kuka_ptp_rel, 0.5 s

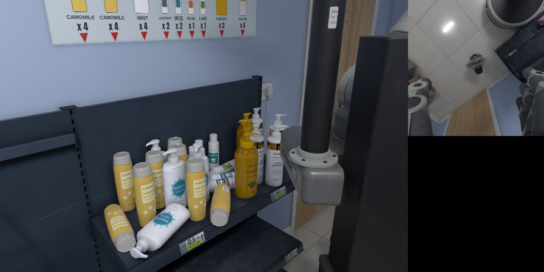R joints 65 39 39 86 -47 76 -132, 534 -380 339, 0 0 -100, 0 100 0, 152, tips 0 -92 176, 30 90 178, 0 90 178, -30 90 178. Torso joints 892. Base. Camera -592 329 601, 94 7 -33, 7 -100 -3

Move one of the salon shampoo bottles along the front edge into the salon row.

PTP_REL {A1 -0.19, A2 0.17, A3 -0.07, A4 -0.25, A5 -0.09, A6 0.15, A7 0.01}
SET_base({forward -0.2, left -0.1, turn_left 16.18})
